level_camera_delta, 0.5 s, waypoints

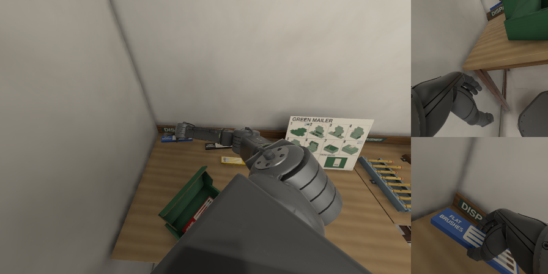R -173 631 550, -25 97 4, -13 -7 99, 40, tips 12 13 104, 18 66 105, 3 65 105, -10 65 102, -23 64 92. L -224 710 -156, 14 98 10, 59 0 -81, 50, tips 13 -8 105, 18 -71 105, 3 -70 105, -11 -71 102, -23 -73 92. Base. Head -46 49. Camera 732, 0 75 66, 100 0 0

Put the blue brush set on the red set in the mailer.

R502498498500500500485t499513498i500495500m500494499r500499500l500498500 L502500500500500501499t500500500i500499500m500499500r500500500l500500500 B422458476 E501500
